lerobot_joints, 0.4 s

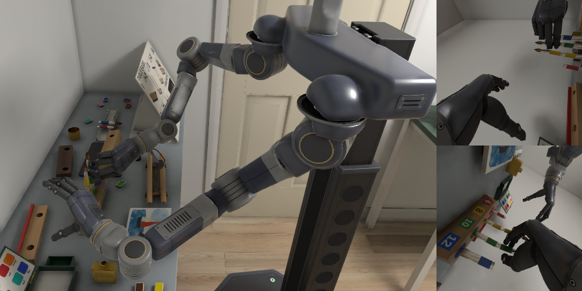R joints 49 74 -128 95 -61 -36 56, 584 -124 129, 97 -11 -22, 11 99 0, 18, tips 14 30 124, 23 63 126, 7 64 125, -10 41 64, -21 39 57. L joints -40 39 81 76 62 -79 -135, 632 103 179, 88 -32 -35, -3 69 -72, 96, tips 15 12 123, 21 -106 124, 4 -106 125, -13 -107 122, -28 -104 102. Torso joints 605. Base. Camera 410 777 788, -17 -82 -54, -98 16 7
{"right_j1.pos": 49.0, "right_j2.pos": 73.8, "right_j3.pos": -128.3, "right_j4.pos": 95.4, "right_j5.pos": -60.6, "right_j6.pos": -35.8, "right_j7.pos": 55.6, "right_grip.pos": 19, "right_thumb_x.pos": 14.5, "right_thumb_y.pos": 30.2, "right_thumb_z.pos": 124.1, "right_index_x.pos": 23.5, "right_index_y.pos": 63.3, "right_index_z.pos": 125.5, "right_middle_x.pos": 6.7, "right_middle_y.pos": 63.8, "right_middle_z.pos": 125.4, "right_ring_x.pos": -9.8, "right_ring_y.pos": 40.7, "right_ring_z.pos": 63.6, "right_little_x.pos": -21.3, "right_little_y.pos": 39.3, "right_little_z.pos": 57.3, "left_j1.pos": -39.8, "left_j2.pos": 39.0, "left_j3.pos": 81.1, "left_j4.pos": 76.4, "left_j5.pos": 61.8, "left_j6.pos": -78.7, "left_j7.pos": -134.9, "left_grip.pos": 100, "left_thumb_x.pos": 15.0, "left_thumb_y.pos": 12.0, "left_thumb_z.pos": 123.1, "left_index_x.pos": 21.1, "left_index_y.pos": -105.7, "left_index_z.pos": 124.2, "left_middle_x.pos": 4.0, "left_middle_y.pos": -106.2, "left_middle_z.pos": 125.3, "left_ring_x.pos": -12.5, "left_ring_y.pos": -106.9, "left_ring_z.pos": 121.5, "left_little_x.pos": -28.1, "left_little_y.pos": -104.4, "left_little_z.pos": 102.2, "t1.pos": 605.4, "forward.pos": 0.0, "left.pos": 0.0, "turn_left.pos": 0.0}

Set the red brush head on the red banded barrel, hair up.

{"right_j1.pos": 59.3, "right_j2.pos": 74.0, "right_j3.pos": -130.3, "right_j4.pos": 111.9, "right_j5.pos": -55.0, "right_j6.pos": -47.2, "right_j7.pos": 49.4, "right_grip.pos": 17, "right_thumb_x.pos": 15.2, "right_thumb_y.pos": 33.2, "right_thumb_z.pos": 123.7, "right_index_x.pos": 23.5, "right_index_y.pos": 61.3, "right_index_z.pos": 125.0, "right_middle_x.pos": 6.6, "right_middle_y.pos": 62.1, "right_middle_z.pos": 124.9, "right_ring_x.pos": -9.8, "right_ring_y.pos": 40.7, "right_ring_z.pos": 66.2, "right_little_x.pos": -20.6, "right_little_y.pos": 39.5, "right_little_z.pos": 59.5, "left_j1.pos": -39.8, "left_j2.pos": 39.0, "left_j3.pos": 81.1, "left_j4.pos": 76.4, "left_j5.pos": 61.8, "left_j6.pos": -78.7, "left_j7.pos": -134.8, "left_grip.pos": 100, "left_thumb_x.pos": 15.0, "left_thumb_y.pos": 12.0, "left_thumb_z.pos": 123.1, "left_index_x.pos": 21.1, "left_index_y.pos": -105.6, "left_index_z.pos": 124.2, "left_middle_x.pos": 4.0, "left_middle_y.pos": -106.2, "left_middle_z.pos": 125.3, "left_ring_x.pos": -12.6, "left_ring_y.pos": -106.9, "left_ring_z.pos": 121.5, "left_little_x.pos": -28.2, "left_little_y.pos": -104.4, "left_little_z.pos": 102.2, "t1.pos": 605.1, "forward.pos": 0.0, "left.pos": 0.1, "turn_left.pos": 0.0}
